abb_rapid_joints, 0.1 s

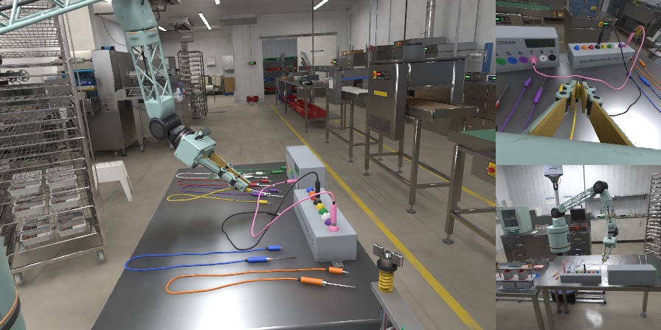R joints 25 65 104 -84 55 165, 593 -569 92, -32 -75 -58, -92 38 2, 12. Torso joints 341. Base. Camera -520 -577 473, 96 -1 -27, -3 -100 -6
MoveAbsJ [25.2,65.3,103.7,-84.1,55.1,165.4], vmax, fine, tool0;
g_MoveTo 12.2;
Set_torso [341.4];
Set_base [0.0,0.0,0.0];

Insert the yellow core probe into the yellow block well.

MoveAbsJ [27.8,59.0,106.4,-80.9,48.5,157.2], vmax, fine, tool0;
g_MoveTo 0.3;
